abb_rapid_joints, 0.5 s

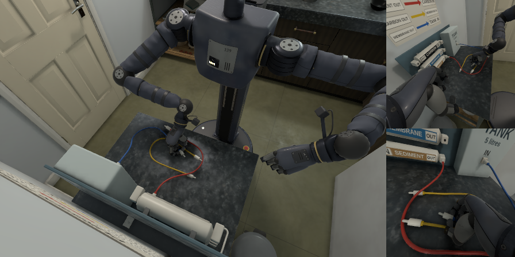R joints 62 30 -105 122 11 -84 133, 432 -24 -3, 14 36 -92, 93 -36 0, 1, tips 18 35 106, 18 57 108, 6 44 69, -10 40 61, -21 40 55. L joints 85 97 -83 116 130 -61 -24, 379 328 229, -20 -36 -91, -76 64 -9, 20, tips 17 -22 107, 17 -71 107, 7 -44 74, -10 -40 66, -21 -39 60. Torso joints 718. Base. Camera 761 282 855, -46 -32 -83, -52 85 -4
T_ROB_R: MoveAbsJ [62.4,29.8,-105.0,121.5,11.1,-83.9,133.4], vmax, fine, tool0;
T_ROB_R: g_MoveTo 0.8;
T_ROB_R: Set_thumb [18.5,34.7,105.9];
T_ROB_R: Set_index [18.4,57.3,108.0];
T_ROB_R: Set_middle [6.5,43.7,68.6];
T_ROB_R: Set_ring [-9.7,40.1,61.0];
T_ROB_R: Set_little [-20.8,39.7,55.4];
T_ROB_L: MoveAbsJ [85.4,97.3,-83.5,115.8,129.8,-61.3,-24.2], vmax, fine, tool0;
T_ROB_L: g_MoveTo 20.1;
T_ROB_L: Set_thumb [16.5,-22.3,106.6];
T_ROB_L: Set_index [16.7,-71.1,107.5];
T_ROB_L: Set_middle [6.6,-43.7,74.4];
T_ROB_L: Set_ring [-9.7,-40.5,66.0];
T_ROB_L: Set_little [-21.3,-38.7,59.7];
Set_torso [718.0];
Set_base [0.0,0.0,0.0];

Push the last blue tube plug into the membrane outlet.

T_ROB_R: MoveAbsJ [63.9,30.4,-103.1,123.4,13.5,-85.5,132.0], vmax, fine, tool0;
T_ROB_R: g_MoveTo 0.0;
T_ROB_R: Set_thumb [22.4,63.4,84.8];
T_ROB_R: Set_index [25.6,29.5,85.4];
T_ROB_R: Set_middle [6.5,43.7,63.3];
T_ROB_R: Set_ring [-9.7,41.2,57.2];
T_ROB_R: Set_little [-20.8,40.4,51.8];
T_ROB_L: MoveAbsJ [85.4,97.3,-83.5,115.8,129.8,-61.4,-24.2], vmax, fine, tool0;
T_ROB_L: Set_thumb [16.5,-22.5,106.6];
T_ROB_L: Set_index [16.3,-71.5,107.5];
T_ROB_L: Set_middle [6.6,-43.7,74.5];
T_ROB_L: Set_ring [-9.7,-40.5,65.7];
T_ROB_L: Set_little [-20.8,-38.8,59.1];
